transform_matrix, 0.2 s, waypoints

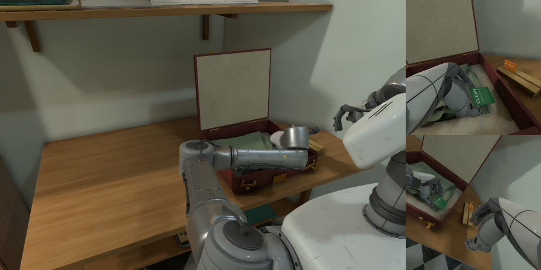R 516 -392 183, 0 0 -100, 100 5 0, 43, tips 14 21 134, 25 80 135, 7 80 135, -11 43 71. L 617 -225 56, 17 -43 -89, -98 -20 -10, 30, tips 13 -18 134, 17 -80 135, 7 -48 70, -11 -46 62. Base. Camera -123 355 659, 82 -25 -52, -28 -96 1
right matrix: -0.051 0.999 0.000 0.516 0.999 0.051 0.000 -0.392 0.000 0.000 -1.000 0.183; gripper: 0.043; thumb: 0.014 0.021 0.134; index: 0.025 0.080 0.135; middle: 0.007 0.080 0.135; ring: -0.011 0.043 0.071
left matrix: 0.133 -0.976 0.172 0.617 -0.882 -0.196 -0.428 -0.225 0.451 -0.095 -0.887 0.056; gripper: 0.030; thumb: 0.013 -0.018 0.134; index: 0.017 -0.080 0.135; middle: 0.007 -0.048 0.070; ring: -0.011 -0.046 0.062
base: 0.000 0.000 0.000

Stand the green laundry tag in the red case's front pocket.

right matrix: -0.051 0.999 -0.001 0.516 0.999 0.051 -0.001 -0.392 -0.001 -0.001 -1.000 0.183; index: 0.025 0.081 0.135
left matrix: 0.134 -0.976 0.172 0.617 -0.882 -0.196 -0.427 -0.225 0.451 -0.095 -0.887 0.058; gripper: 0.015; thumb: 0.013 -0.026 0.134; index: 0.017 -0.072 0.134; ring: -0.011 -0.045 0.063
